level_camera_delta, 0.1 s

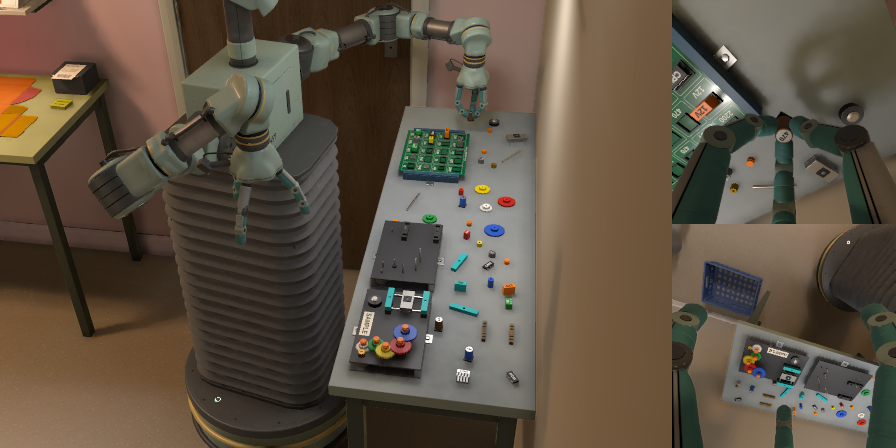R -176 843 1204, 0 100 0, 38 0 92, 142, tips 0 -82 147, 71 41 147, -71 41 147. L 344 1093 2031, 1 100 0, 34 0 94, 12, tips 0 14 147, 13 -7 146, -12 -7 147. Base. Camera 1164, -3 59 81, 100 4 0

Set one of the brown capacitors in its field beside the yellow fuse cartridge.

R500500500500500500500t500500500 L455492449500519499488t500495498i493503497m507504496
